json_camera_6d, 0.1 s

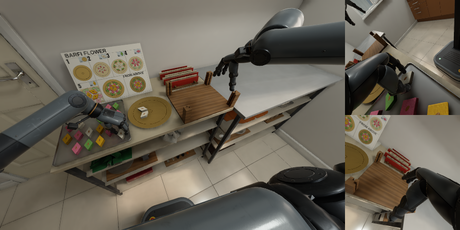R 222 -150 495, 0 67 74, -25 -72 65, 96, tips 17 -13 122, 29 106 123, 6 107 125, -18 107 121. L -249 81 560, 0 67 74, -100 7 -7, 19, tips 17 -21 124, 25 -68 125, 6 -44 75, -13 -40 67. Camera 498, 0 -67 -74
{"right": {"position": [0.222, -0.150, 0.495], "rotation": [-0.968, 0.188, -0.169, -0.253, -0.720, 0.646], "gripper": 0.096, "thumb": [0.017, -0.013, 0.122], "index": [0.029, 0.106, 0.123], "middle": [0.006, 0.107, 0.125], "ring": [-0.018, 0.107, 0.121]}, "left": {"position": [-0.249, 0.081, 0.560], "rotation": [0.098, 0.739, -0.667, -0.995, 0.073, -0.065], "gripper": 0.019, "thumb": [0.017, -0.021, 0.124], "index": [0.025, -0.068, 0.125], "middle": [0.006, -0.044, 0.075], "ring": [-0.013, -0.040, 0.067]}}

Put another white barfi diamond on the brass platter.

{"right": {"position": [0.222, -0.150, 0.495], "rotation": [-0.968, 0.187, -0.168, -0.251, -0.721, 0.646], "gripper": 0.096, "thumb": [0.017, -0.013, 0.122], "index": [0.029, 0.106, 0.124], "middle": [0.006, 0.107, 0.125], "ring": [-0.018, 0.107, 0.121]}, "left": {"position": [-0.250, 0.082, 0.560], "rotation": [0.098, 0.739, -0.667, -0.995, 0.072, -0.066], "gripper": 0.011, "thumb": [0.017, -0.026, 0.124], "index": [0.024, -0.061, 0.125], "middle": [0.006, -0.044, 0.075], "ring": [-0.013, -0.040, 0.066]}}
